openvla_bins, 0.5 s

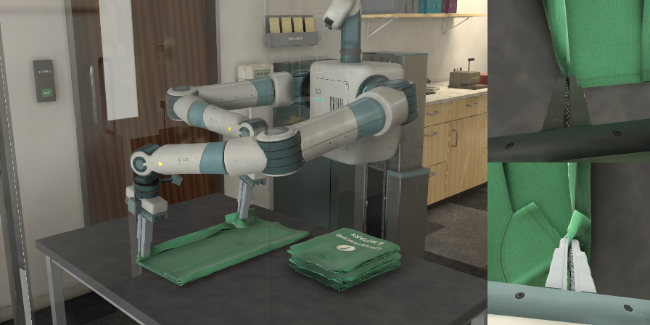R -3 151 1692, -12 92 37, -50 -38 78, 4. L -264 233 1505, -10 93 36, 66 33 -67, 4. Base. Camera 610, -2 -97 -23

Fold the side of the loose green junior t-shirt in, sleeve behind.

142 136 113 133 157 149 12 134 131 121 139 125 137 0 128 128 128
